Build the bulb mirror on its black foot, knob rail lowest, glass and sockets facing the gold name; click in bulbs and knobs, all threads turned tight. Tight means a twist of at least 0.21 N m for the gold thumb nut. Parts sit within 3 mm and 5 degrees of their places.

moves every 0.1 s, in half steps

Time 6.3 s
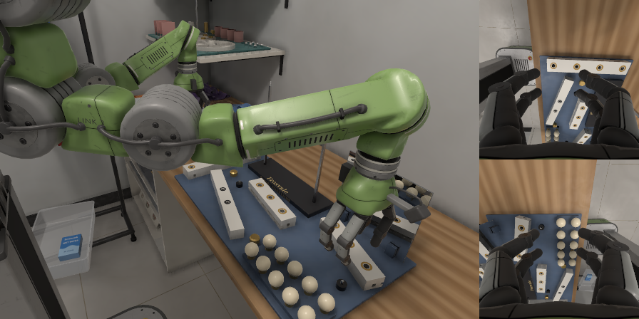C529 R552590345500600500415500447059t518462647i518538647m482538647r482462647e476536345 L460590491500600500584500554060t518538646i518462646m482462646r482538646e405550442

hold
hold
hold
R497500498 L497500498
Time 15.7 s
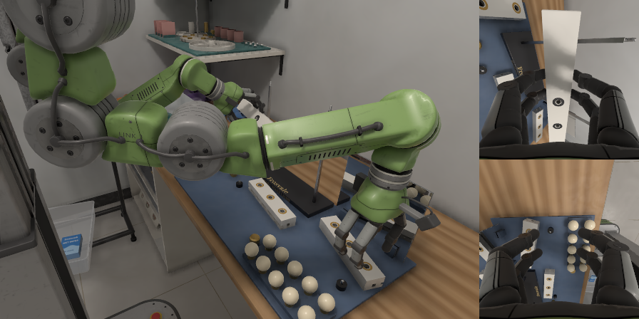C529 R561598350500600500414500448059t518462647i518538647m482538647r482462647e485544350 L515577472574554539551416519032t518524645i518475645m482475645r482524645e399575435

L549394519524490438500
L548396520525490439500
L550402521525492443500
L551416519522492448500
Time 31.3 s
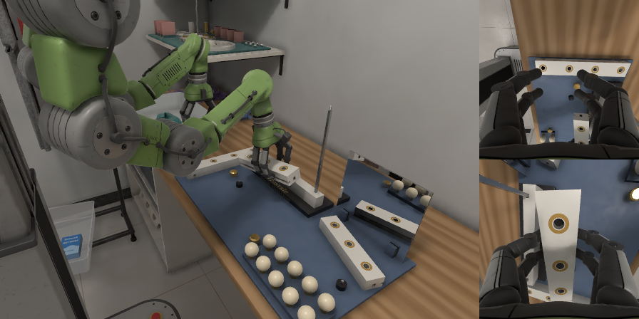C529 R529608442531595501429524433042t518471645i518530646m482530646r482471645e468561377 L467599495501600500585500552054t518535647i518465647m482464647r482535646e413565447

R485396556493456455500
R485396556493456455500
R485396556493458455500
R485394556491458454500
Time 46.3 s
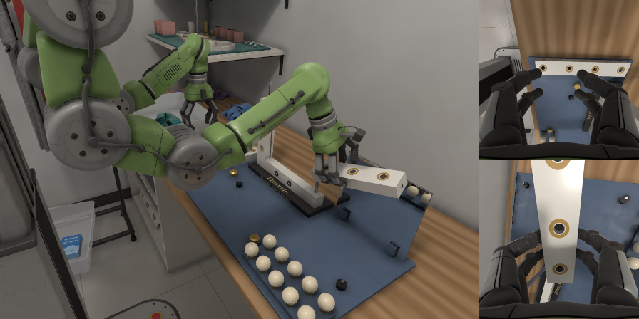C529 R567591409548588503441535427042t519471645i518530646m482530646r482471645e477561367 L467599495501600500585500552054t518535647i518465647m482464647r482535646e413565447

R480402532488456456500
R480404532486458455500
R480408532487458454500
R478412531487460454500
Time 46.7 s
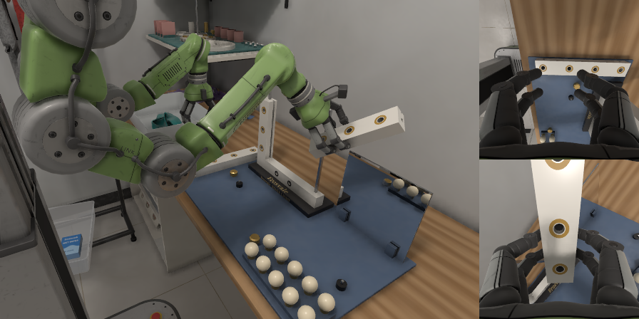C529 R563571417572568515481540410042t519472645i518530646m482530646r482471645e467563364 L467599495501600500585500552054t518535647i518465647m482464647r482535646e413565447

R478416531486462451500
R480418532485462448500
R480422532485464448500
R481426533486466447500
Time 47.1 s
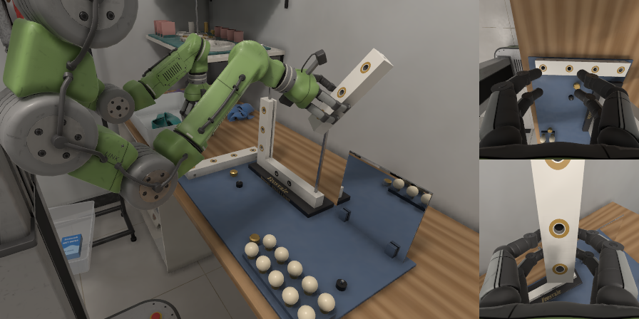C529 R559552425586540531520529407042t519472645i518530646m482530646r482471645e459566359 L467599495501600500585500552054t518535647i518465647m482464647r482535646e413565447

R481430533487468445500
R481432533487470445500
R484438532489472446500
R490448531490476448500
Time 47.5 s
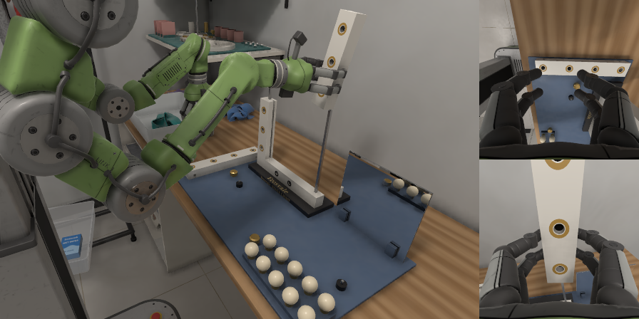C529 R556538433587508548548506412042t519471645i518530646m482530646r482471645e454569354 L467599495501600500585500552054t518535647i518465647m482464647r482535646e413565447

R508482527494484467500
R524512523499494486500
R520516514
R507506504
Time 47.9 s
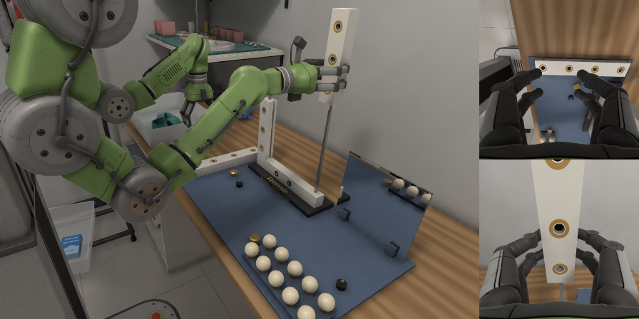C529 R560539438585500552552499415042t519471645i518530646m482530646r482471645e456570355 L468599495501600500585500552054t518535647i518465647m482464647r482535646e413565447

hold
hold
hold
hold
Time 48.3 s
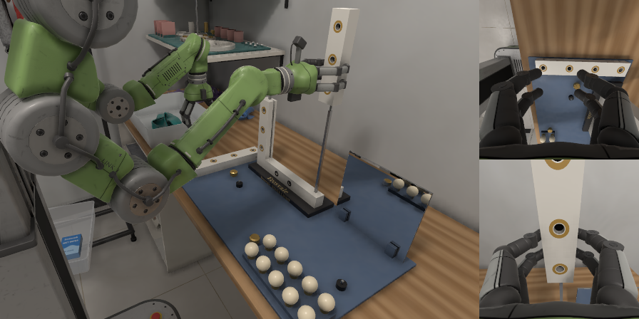C529 R559539437585500552552500415042t519471645i518530646m482530646r482471645e456570355 L467599495501600500585499552054t518535647i518465647m482464647r482535646e413565447

hold
hold
hold
hold
R497498496
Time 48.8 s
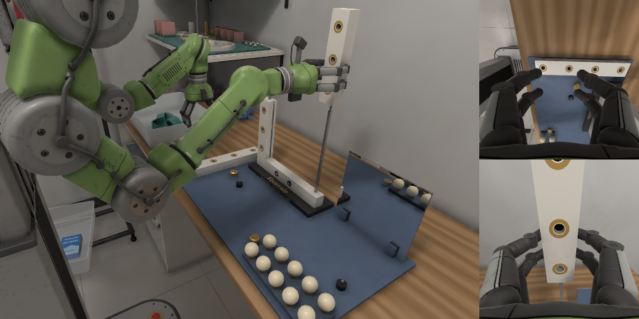C529 R560539437585500552552500415042t519471645i518530646m482530646r482471645e456570355 L467599495501600500585500552054t518535647i518465647m482464647r482535646e413565447

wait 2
Rt500539480m500445465
hold
R498502499
R499506497500498500500
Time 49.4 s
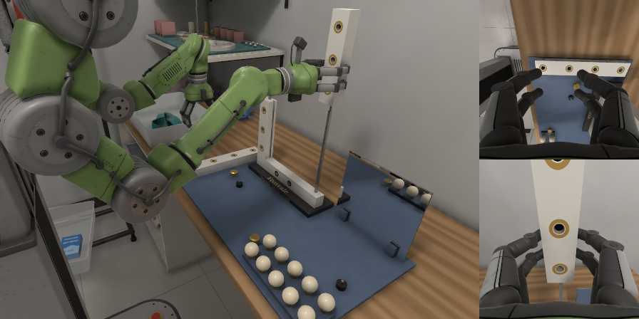C529 R560539437586500552552500414042t519471645i518530646m482530646r482471645e456571355 L467599495501600500585500552054t518535647i518465647m482464647r482535646e413565447

R499508497
R497510496501498498500
R497510496501498498500
R498510499
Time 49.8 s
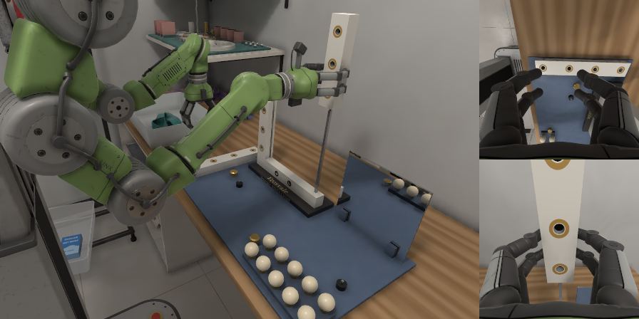C529 R560542437585499553553499415042t519471645i518530646m482530646r482471645e455571354 L467599495501600500585499552054t518535647i518465647m482464647r482535646e413565447

R498510499
R498508499
R498508499
R498510499
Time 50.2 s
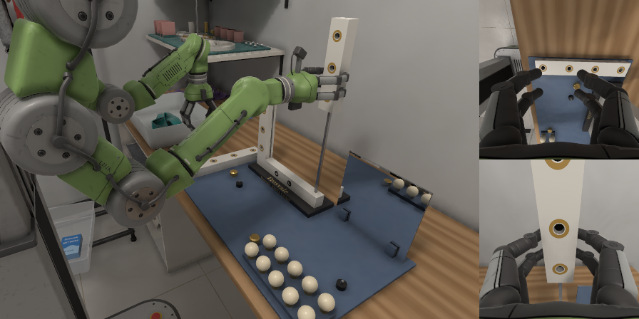C529 R560544437585499553553499415042t519471645i518530646m482530646r482471645e454571354 L467599495501600500585500552054t518535647i518465647m482464647r482535646e413565447

R497510498
R497506498
hold
hold
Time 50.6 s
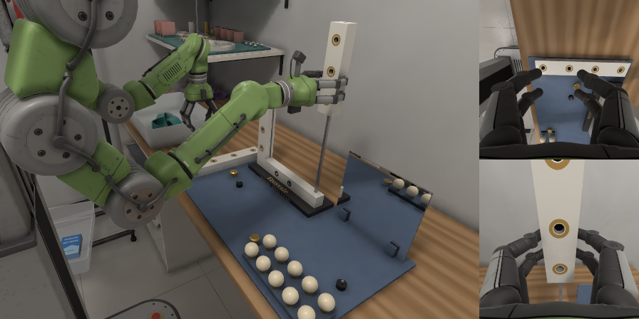C529 R560546437585499553553499415042t519471645i518530646m482530646r482471645e454572353 L467599495501600500585499552054t518535647i518465647m482464647r482535646e413565447

R498520499
R498548499
R498572499
R498584499
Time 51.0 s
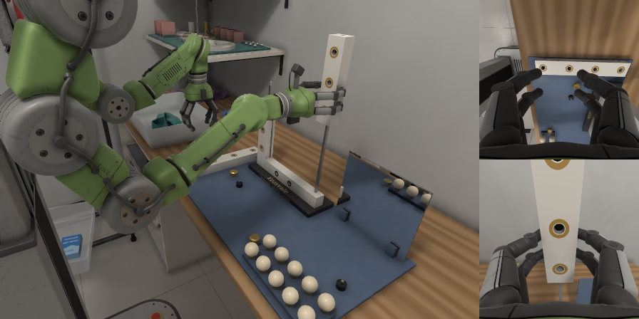C529 R560555437585499553553499415042t519471645i518530646m482530646r482471645e452574352 L467599495501600500585499552054t518535647i518465647m482464647r482535646e413565447

R498592499
R498590499
R500592500
R500592500
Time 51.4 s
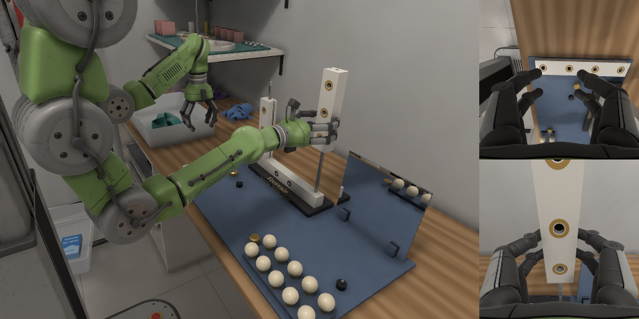C529 R560575437585499553553499415042t519471645i518530646m482530645r482471645e451579350 L467599495501600500585499552054t518535647i518465647m482464647r482535646e413565447

R501586498
R501580498
R500578500
R498576499
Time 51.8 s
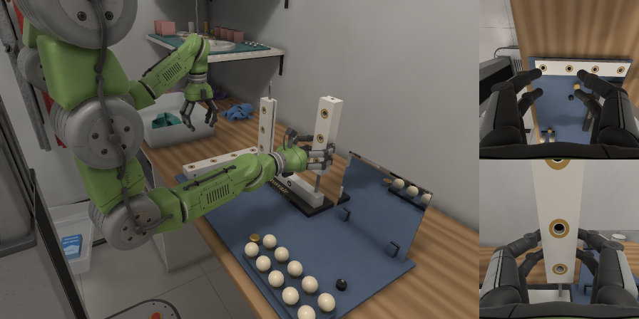C529 R560594437585499553553499415042t519471645i518530646m482530645r482471645e452582351 L467599495501600500585499552054t518535647i518465647m482464647r482535646e413565447

R498574499
R498566499
R498552499
R498538499
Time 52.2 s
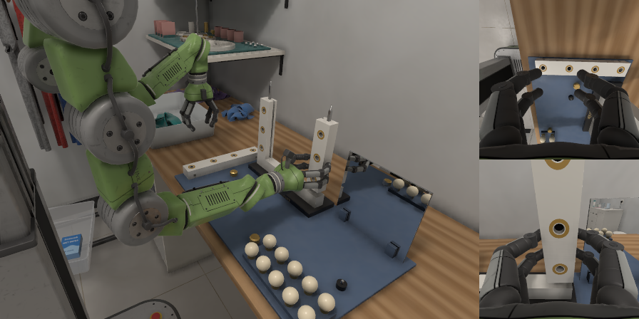C529 R560608437585499553553499415042t519471645i518530646m482530646r482471645e455582354 L467599495501600500585499552054t518535647i518465647m482464647r482535646e413565447

R498524499
hold
hold
R499500497t500536483i500448469m500448470r500550471
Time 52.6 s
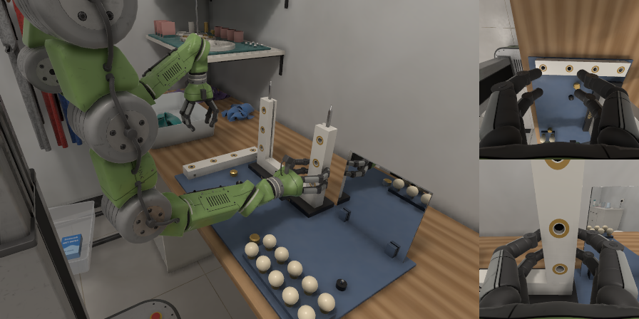C529 R560611437585499553553499415042t519471645i518530646m482530646r482471645e456582355 L467599495501600500585499552054t518535647i518465647m482464647r482535646e413565447

Rt500517495i500473491m500473491r500526492
Rt500499500i500500501m500500501r500501500
R498500499i500501500m500501500r500499500
Rt500499500i500501500m500501500r500499500
Rt500499500i500501500m500501500r500499500
Rt500497500i500502500m500502500r500498500
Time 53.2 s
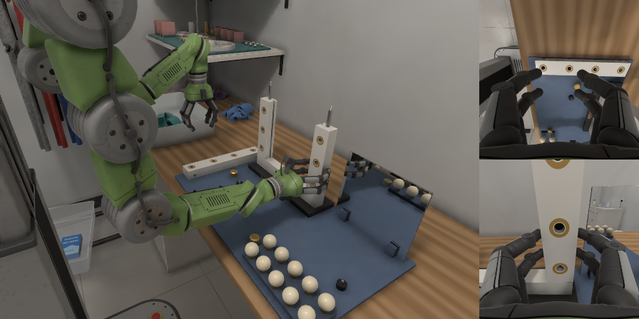C529 R560611437585499553553499415049t519468646i518533647m482533646r482468646e456582355 L467599495501600500585500552054t518535647i518465647m482464647r482535646e413565447

Rt500492500i500507500m500507500r500493500
Rt500494501i500506500m500506500
Ri500504500r500495501
hold
hold
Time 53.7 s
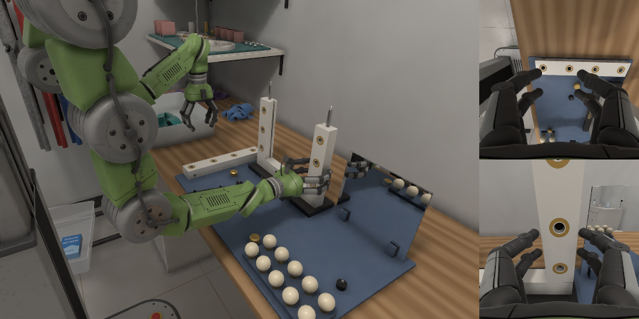C529 R560611437585499553553499415061t519462647i518539647m482539646r482461647e456582355 L467599495501600500585499552054t518535647i518465647m482464647r482535646e413565447

R477498485
R455498470t500503500i500497500m500497500r500503500
R447492456502508508500t500508500i500492500m500492500r500508500
R447482447505514519500t500512500i500488500m500488500r500512500
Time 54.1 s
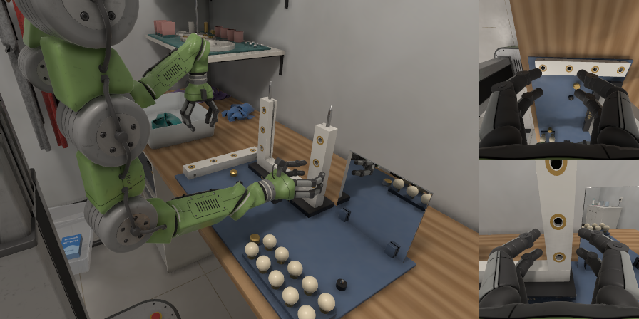C529 R553611432586501551551501414055t519465647i518536647m482536646r482464647e449582348 L467599495501600500585500552054t518535647i518465647m482464647r482535646e413565447

R454478447507518525500t500512500i500488500m500488500r500512500
R464478450508522527500t500502500i500498500m500499500r500502500
R470480451507524529500t500513496i500481494m500481495r500519494
R473478450508524534500t500503500i500496500m500497500r500504500
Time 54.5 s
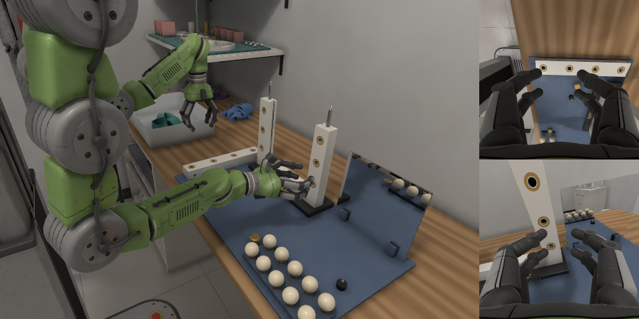C529 R545607420591516538536515408031t519476646i518524646m482525646r482476646e441580337 L467599495501600500585499552054t518535647i518465647m482464647r482535646e413565447

R477470443510530543500i500498501m500497501r500502501
R483464440511538550500m500504502
R494462446511540554500m500501501
R509462455511540554500
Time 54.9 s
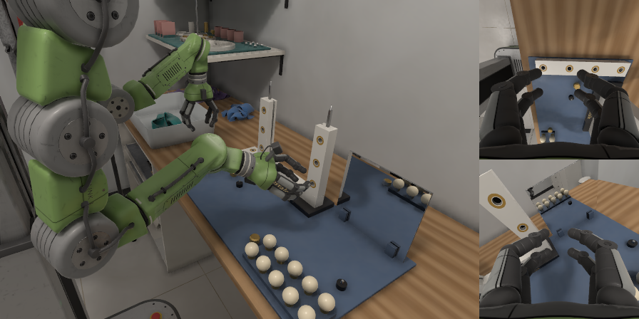C529 R541600408587546519505530405028t519478647i518522647m482522646r482478647e440579336 L467599495501600500585499552054t518535647i518465647m482464647r482535646e413565447

R528462463511540554500
R543462472511540554500
R560462479511540554500
R576462488511540554500
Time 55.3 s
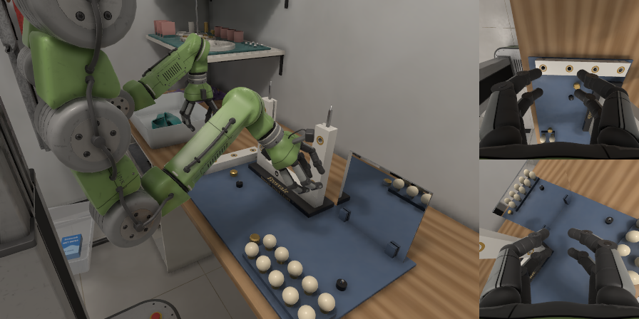C529 R549594401565576502466532411028t519478647i518522647m482522647r482478647e456580354 L467599495501600500585499552054t518535647i518465647m482464647r482535646e413565447

R592460496511542554500e669452604
R605458504511542554500e682426589
R618458514512540553500e684398569
R623460519512536548500e670378549
